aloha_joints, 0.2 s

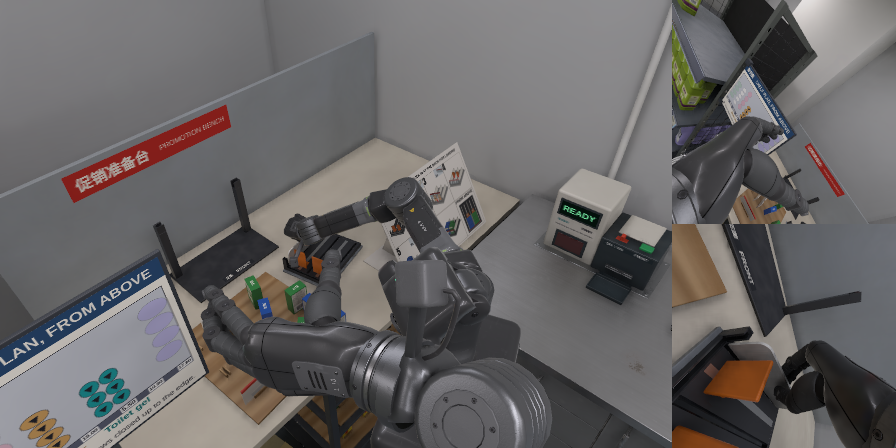R joints 91 56 -122 71 38 -47 49, 572 -563 948, -3 -58 -81, 99 -14 6, 0, tips 15 38 124, 24 52 125, 6 53 125, -10 43 56, -22 42 51. L joints 25 131 68 97 -57 87 -49, 141 181 1668, 64 -75 -18, -74 -66 11, 96, tips 15 12 123, 21 -106 124, 4 -106 125, -13 -107 122, -28 -104 102. Torso joints 377. Base. Camera -58 431 1999, 35 -68 -65, -91 -41 -6
[0.437, 2.292, 1.195, 1.687, -1.001, 1.512, -0.863, 1.00, 0.015, 0.012, 0.123, 0.021, -0.106, 0.124, 0.004, -0.106, 0.125, -0.013, -0.107, 0.122, -0.028, -0.104, 0.102, 1.594, 0.973, -2.129, 1.246, 0.661, -0.823, 0.858, 0.00, 0.015, 0.038, 0.124, 0.024, 0.052, 0.125, 0.006, 0.053, 0.125, -0.010, 0.043, 0.056, -0.022, 0.042, 0.051, 0.377, 0.000, 0.000, 0.000]

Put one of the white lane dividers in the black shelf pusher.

[0.437, 2.292, 1.195, 1.687, -1.001, 1.512, -0.863, 1.00, 0.015, 0.012, 0.123, 0.021, -0.106, 0.124, 0.004, -0.106, 0.125, -0.013, -0.107, 0.122, -0.028, -0.104, 0.102, 1.580, 0.970, -2.126, 1.230, 0.661, -0.807, 0.861, 0.00, 0.016, 0.046, 0.120, 0.022, 0.045, 0.123, 0.006, 0.047, 0.122, -0.011, 0.043, 0.056, -0.022, 0.042, 0.051, 0.377, 0.000, 0.000, 0.000]
